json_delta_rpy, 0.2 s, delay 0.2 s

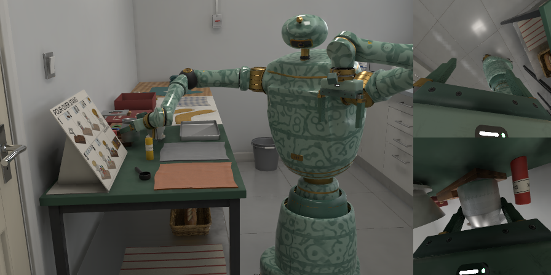R 592 -545 77, 18 -92 -35, 98 20 -1, 76. L 419 332 214, 0 0 -100, 0 -100 0, 110. Base. Camera 1516 977 492, -64 -72 -25, -74 67 -2

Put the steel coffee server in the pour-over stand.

{"right": {"position": {"x": 4.1, "y": -19.7, "z": -1.2}, "grip": 0.59}}
